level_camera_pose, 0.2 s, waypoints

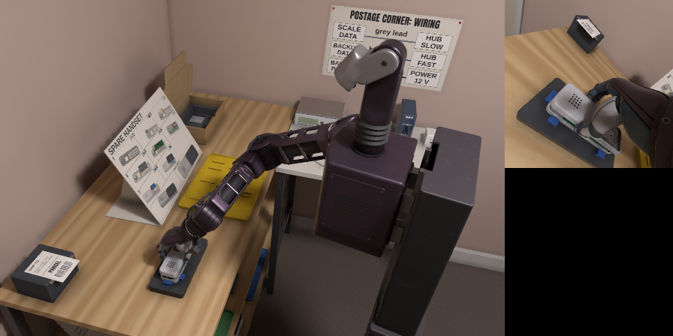R -180 943 823, 1 100 2, -97 0 26, 44, tips 13 12 105, 20 68 105, 5 69 105, -9 36 47, -18 35 43. Base. Camera 1003, 2 60 80, 100 -4 0
R455736456501600502403500526044t500500500i500500500m500500500r500500500l500500500 B500500500

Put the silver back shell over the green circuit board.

R455738456501600503403500526029t502528493i499485498m500486497
